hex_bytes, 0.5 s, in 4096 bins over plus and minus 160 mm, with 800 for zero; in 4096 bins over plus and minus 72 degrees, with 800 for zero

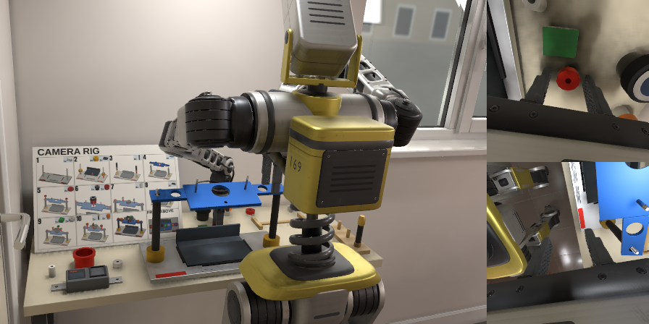R 102 397 1084, 0 100 0, -35 0 94, 51. L -32 652 1351, 0 100 0, -23 0 97, 49. Base. Camera 668, 2 30 95, 100 -8 0

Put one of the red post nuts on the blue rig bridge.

8008008008008008008B48117F775E8028007F4CD7800800800
